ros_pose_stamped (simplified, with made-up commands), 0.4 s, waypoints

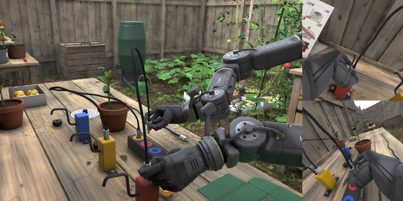R 731 -133 87, 85 23 -47, 27 -96 2, 3, tips 15 28 91, 17 49 91, 5 38 52, -8 36 47, -18 35 42. L 797 101 107, 66 -62 -43, -70 -71 -4, 2, tips 15 -28 90, 15 -49 91, 6 -38 52, -9 -36 47, -18 -35 43. Base. Camera 905 534 391, -25 -92 -31, -96 26 2
right_pose: {position: {x: 0.7307, y: -0.1330, z: 0.0872}, orientation: {x: -0.850, y: -0.121, z: -0.510, w: 0.060}}
right_gripper: {position: 0.0028}
right_thumb: {thumb_x: 0.0149, thumb_y: 0.0281, thumb_z: 0.0908}
right_index: {index_x: 0.0167, index_y: 0.0488, index_z: 0.0912}
right_middle: {middle_x: 0.0055, middle_y: 0.0381, middle_z: 0.0523}
right_ring: {ring_x: -0.0083, ring_y: 0.0359, ring_z: 0.0467}
right_little: {little_x: -0.0182, little_y: 0.0355, little_z: 0.0423}
left_pose: {position: {x: 0.7972, y: 0.1011, z: 0.1070}, orientation: {x: 0.778, y: -0.330, z: 0.500, w: 0.187}}
left_gripper: {position: 0.0024}
left_thumb: {thumb_x: 0.0146, thumb_y: -0.0283, thumb_z: 0.0902}
left_index: {index_x: 0.0154, index_y: -0.0489, index_z: 0.0911}
left_middle: {middle_x: 0.0056, middle_y: -0.0377, middle_z: 0.0524}
left_ring: {ring_x: -0.0085, ring_y: -0.0364, ring_z: 0.0471}
left_little: {little_x: -0.0183, little_y: -0.0350, little_z: 0.0427}
base: {forward: 0.0000, left: 0.0000, turn_left: 0.000}

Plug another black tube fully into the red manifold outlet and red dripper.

right_pose: {position: {x: 0.7312, y: -0.1330, z: 0.0867}, orientation: {x: -0.850, y: -0.122, z: -0.510, w: 0.059}}
right_gripper: {position: 0.0000}
right_thumb: {thumb_x: 0.0161, thumb_y: 0.0377, thumb_z: 0.0867}
right_index: {index_x: 0.0174, index_y: 0.0396, index_z: 0.0860}
right_middle: {middle_x: 0.0055, middle_y: 0.0374, middle_z: 0.0529}
right_ring: {ring_x: -0.0083, ring_y: 0.0360, ring_z: 0.0464}
right_little: {little_x: -0.0179, little_y: 0.0355, little_z: 0.0423}
left_pose: {position: {x: 0.7949, y: 0.0992, z: 0.1022}, orientation: {x: 0.777, y: -0.330, z: 0.503, w: 0.186}}
left_gripper: {position: 0.0000}
left_thumb: {thumb_x: 0.0170, thumb_y: -0.0455, thumb_z: 0.0800}
left_index: {index_x: 0.0186, index_y: -0.0323, index_z: 0.0797}
left_middle: {middle_x: 0.0056, middle_y: -0.0375, middle_z: 0.0524}
left_ring: {ring_x: -0.0086, ring_y: -0.0366, ring_z: 0.0470}
left_little: {little_x: -0.0179, little_y: -0.0351, little_z: 0.0426}
